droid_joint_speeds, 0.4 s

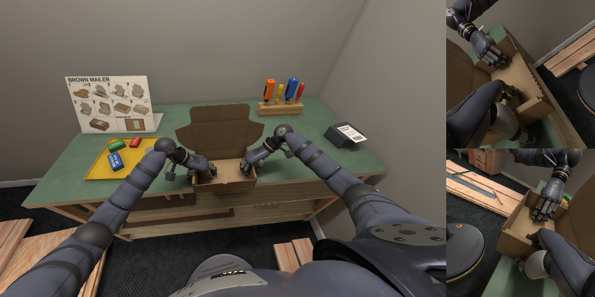R joints 27 44 -29 92 91 -87 -55, 439 -228 899, -24 7 -97, 12 99 4, 11, tips 16 43 122, 21 68 124, 4 70 124, -12 72 121, -28 72 109. L joints 38 16 -45 90 64 -83 -47, 475 1 898, 1 4 -100, 9 100 4, 89, tips 15 1 125, 20 -98 126, 4 -106 123, -13 -98 122, -28 -99 105. Torso joints 766. Base. Head -13 49. Camera 123 -18 1475, 64 -15 -75, -23 -97 0

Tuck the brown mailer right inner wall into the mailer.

[0.14, -0.13, -0.08, -0.38, 0.10, -0.21, -0.03, 1.00, -0.003, -0.003, 0.004, 0.000, 0.000, 0.000, 0.000, 0.000, 0.000, 0.000, 0.000, 0.000, 0.000, -0.005, 0.000, 0.01, -0.02, 0.00, -0.03, 0.00, 0.00, -0.01, 0.24, 0.000, 0.000, 0.000, 0.000, 0.000, 0.000, 0.000, 0.000, 0.000, 0.000, 0.000, 0.000, 0.000, 0.000, 0.000, -0.001, 0.000, 0.000, 0.000, 0.00, 0.00]
